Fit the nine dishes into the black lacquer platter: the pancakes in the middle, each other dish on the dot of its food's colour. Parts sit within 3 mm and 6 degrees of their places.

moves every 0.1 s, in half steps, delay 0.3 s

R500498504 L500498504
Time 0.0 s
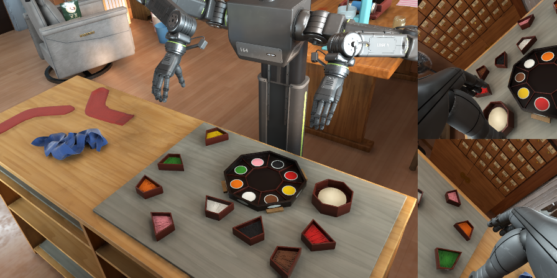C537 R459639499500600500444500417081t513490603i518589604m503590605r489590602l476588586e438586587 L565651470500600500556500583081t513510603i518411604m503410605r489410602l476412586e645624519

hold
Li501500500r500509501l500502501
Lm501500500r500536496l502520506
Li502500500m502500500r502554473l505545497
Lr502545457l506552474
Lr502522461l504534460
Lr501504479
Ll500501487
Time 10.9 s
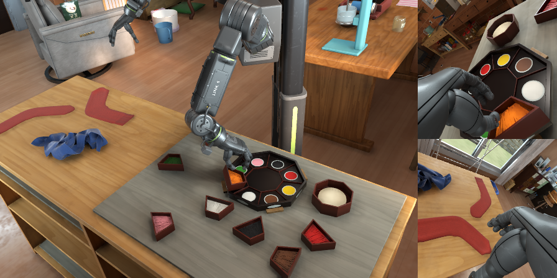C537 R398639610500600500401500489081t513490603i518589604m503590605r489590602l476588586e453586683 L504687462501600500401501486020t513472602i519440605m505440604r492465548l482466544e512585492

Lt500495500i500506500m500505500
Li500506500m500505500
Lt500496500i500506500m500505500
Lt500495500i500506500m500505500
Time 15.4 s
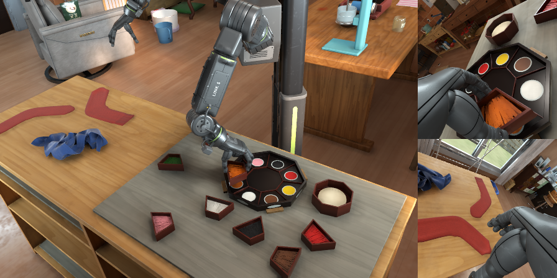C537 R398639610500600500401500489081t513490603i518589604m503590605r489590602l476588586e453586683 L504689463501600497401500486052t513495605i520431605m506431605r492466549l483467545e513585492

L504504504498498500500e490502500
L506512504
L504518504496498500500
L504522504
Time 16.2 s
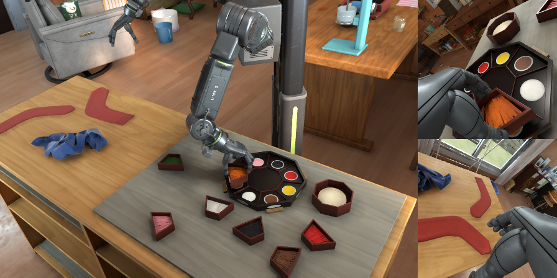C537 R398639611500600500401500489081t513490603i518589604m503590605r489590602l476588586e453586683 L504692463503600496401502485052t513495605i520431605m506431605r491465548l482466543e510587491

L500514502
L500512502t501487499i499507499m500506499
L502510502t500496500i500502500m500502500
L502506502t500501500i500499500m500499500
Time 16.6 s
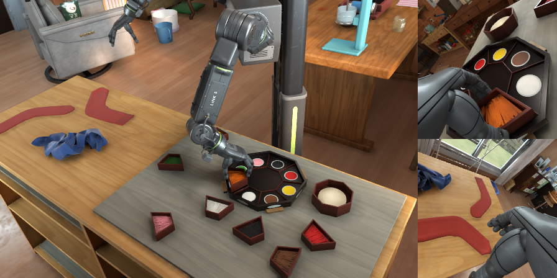C537 R398639611500600500401500489081t513490603i518589604m503590605r489590602l476588586e453586683 L504696463503600496401502485052t513496605i520431605m506431605r491464547l482465543e509590490

L502504502t500501500i500499500m500499500
Lt500502500i500498500m500498500
Lt500502500i500498500m500498500
Lt500505500i500493500m500493500r500501501l500501501
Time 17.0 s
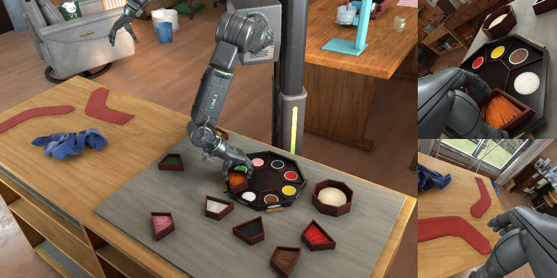C537 R398639611500600500401500489081t513490603i518589604m503590605r489590602l476588586e453586683 L504698463503600496401502485055t513497604i520430605m506430605r491464547l482465543e509592489

Li500492500m500493500r500502503l500501503
Lt500501500i500494500m500494500r500501505
Ll501502503
L502492502r500500502l501501504
L502484502r500500502
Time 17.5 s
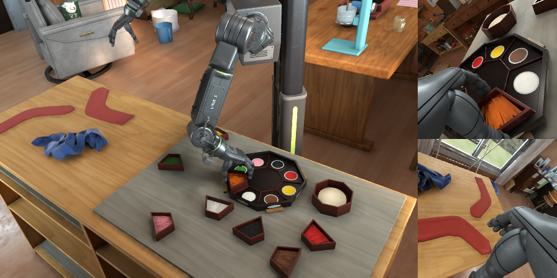C537 R398639611500600500401500489081t513490603i518589604m503590605r489590602l476588586e453586683 L504698463503600496401502485066t513502604i520423605m506424605r492466548l482466544e509592489

L502472502
L502458502r500500502
L496448506500506500500r500500502l500500501
L487446513500516500500
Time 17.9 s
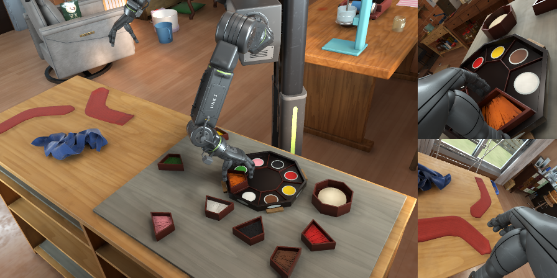C537 R398639611500600500401500489081t513490603i518589604m503590605r489590602l476588586e453586683 L504697463502600496401502485067t513501604i520421605m506421605r492466552l482467549e509591489

L465452522500536500500r500500502
L441464533502558500500r500500501e468462536
L422478544502578500500
L408490554504592500500e463482528
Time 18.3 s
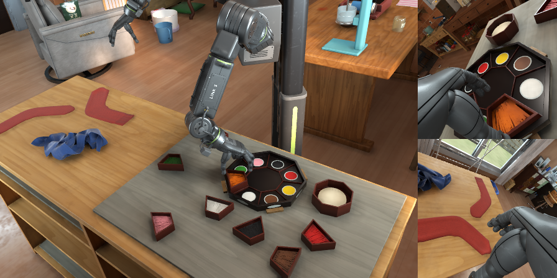C537 R398639611500600500401500489081t513490603i518589604m503590605r489590602l476588586e453586683 L503689463502600496401502488067t513501604i520421605m506421605r492466555l482467550e510585492

L403496559504600500500e482498509
L399498559504604500500e498512494
L399498557502604502500e496516490
L399500557502604502500e492520490
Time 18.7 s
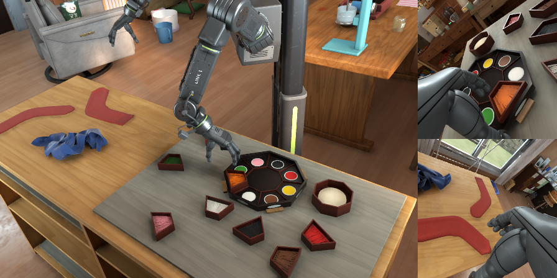C537 R398639611500600500401500489081t513490603i518589604m503590605r489590602l476588586e453586683 L490685470501600496405502530067t513501604i520421605m506421605r492466555l482467550e504579498

L397504559502604502500e486522491
L397510559504602500500e482528491
L404514555504596500500e483532487
L418516548502584500500e480528493
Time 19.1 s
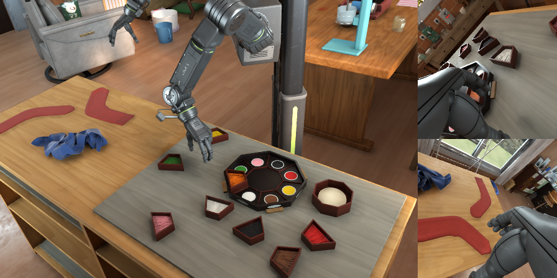C537 R399639610500600500401500489081t513490603i518589604m503590605r489590602l476588586e453586683 L472685479500600498441501581067t513501604i520421605m506421605r492466555l482467550e503581497

L440516537500564500500
L461514524500542502500
L481508513502522502500
L494504504
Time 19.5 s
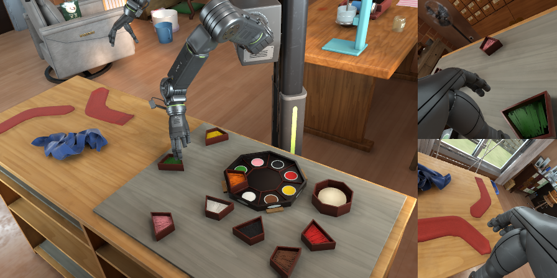C537 R398639611500600500401500489081t513490603i518589604m503590605r489590602l476588586e453586683 L455687489501600500495500600067t513501604i520421605m506421605r492466555l482467550e500586496

hold
hold
hold
L504512502
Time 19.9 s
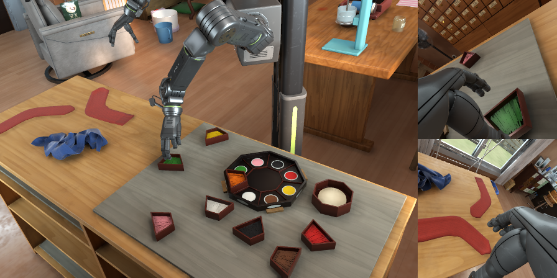C537 R398639611500600500401500489081t513490603i518589604m503590605r489590602l476588586e453586683 L449689492500600500515500599067t513501604i520421605m506421605r492466555l482467550e498587496

L506528502
L506542502498500500500
L506546500t500497500i500503500m500503500
L506540502t500495500i500505500m500505500
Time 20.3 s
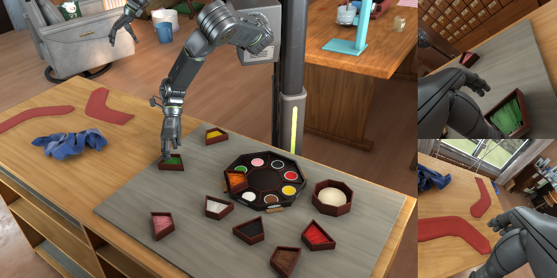C537 R398639611500600500401500489081t513490603i518589604m503590605r489590602l476588586e453586683 L449690491500600501515499599067t513501604i520421605m506421605r492466555l482467550e498588496

L504530502i500505500
L502516502t499495500i500505500m500505500
L502506502t499495500i500505500m500505500
Lt500495500i500505500m500505500
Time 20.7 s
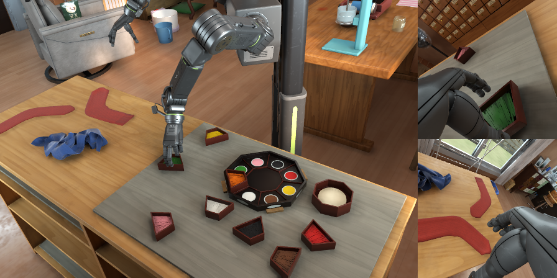C537 R398639611500600500401500489081t513490603i518589604m503590605r489590602l476588586e453586683 L450697491500600500515500599063t513499605i520423605m506423605r492466555l482467550e494593495

Lt500499500i500501500m499500500
Lt501493500i500503500m500503500r500500499l500500499
L502496502t501486499i499506500m500505499r500500497l500500498
L502488502t501481499i499508500m500508499l501500498
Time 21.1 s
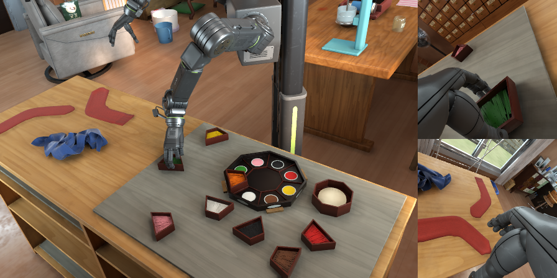C537 R398639611500600500401500489081t513490603i518589604m503590605r489590602l476588586e453586683 L450700491500600500515500599054t512495604i520428605m506428605r492466555l482467550e493595494

L502476502t501483499l501500498e506482504
L502458502t501482498i500510499m500510498r500500498l501499498e516470505
L504444502500504500500r500500498e526462505
L514438497500514500500r500500498l500500498e546456500
L528440495500526500500m499509499r500500498l500500498
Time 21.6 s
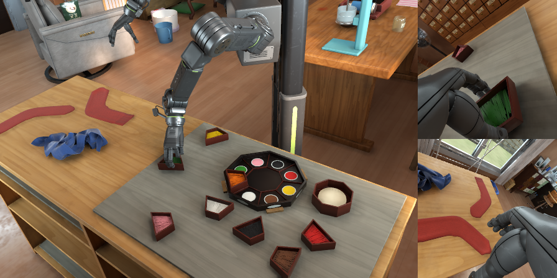C537 R398639611500600500401500489081t513490603i518589604m503590605r489590602l476588586e453586683 L450698491500600500515500599052t513493605i520428605m506428605r492466553l482467548e494594494

L551452488500552500500e596456487
L573466483498576500500r500500498l500500498e618456488
L593482480500596500500e634458496
L605492479500606500500e642466503
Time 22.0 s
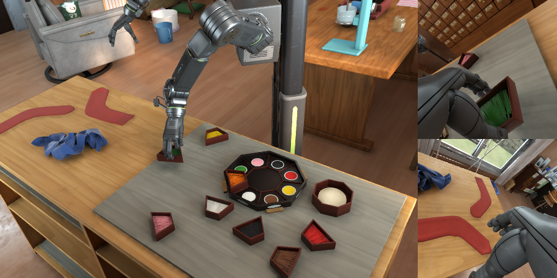C537 R398639611500600500401500489081t513490603i518589604m503590605r489590602l476588586e453586683 L452689491500600500522500598052t513494604i520429605m506429605r492466551l482467546e501586494

L611496477500612500500r500499499l500499499e652482507
L615498477500614498500
L617500476498614498500
L619504476498614496500
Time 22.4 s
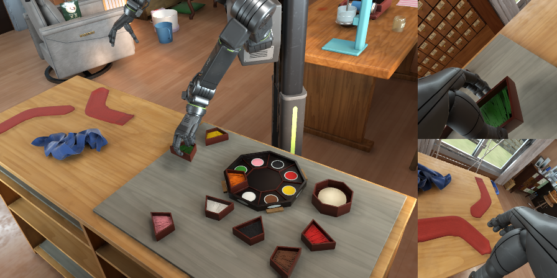C537 R399639611500600500401500489081t513490603i518589604m503590605r489590602l476588586e453586683 L466684487499600500568501573052t513494604i520429605m505429605r492466549l482467544e524579494

L619508474498614496500i499509500r499499499l500499499
L615510475500610496500
L601510477500598498500
L583508480500584498500
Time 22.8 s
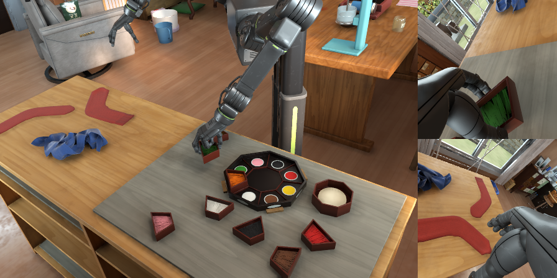C537 R398639611500600500401500489081t513490603i518589604m503590605r489590602l476588586e453586683 L485684483499600500599501513052t513494604i520429605m505429605r492465548l482466543e555583496

L555506485500558498500
L534504490500534498500
hold
hold
